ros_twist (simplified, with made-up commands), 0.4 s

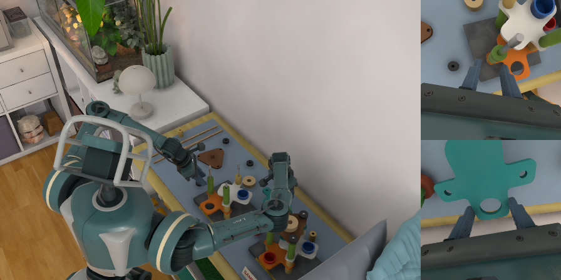R 621 -309 70, 20 -7 -98, 32 95 0, 62. L 454 -32 150, 31 -40 -86, -79 -61 0, 34. Base. Camera -539 -740 1480, 61 41 -68, 53 -85 -3

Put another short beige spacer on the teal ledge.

right_twist: {linear: {x: -0.096, y: 0.079, z: 0.192}, angular: {x: -0.01, y: -0.01, z: 0.60}}
right_gripper: {position: 0.056}
left_twist: {linear: {x: 0.035, y: 0.199, z: -0.040}, angular: {x: -0.08, y: -0.08, z: 0.47}}
left_gripper: {position: 0.039}
cmd_vel: {linear: {x: 0.000, y: 0.000}, angular: {z: 0.000}}
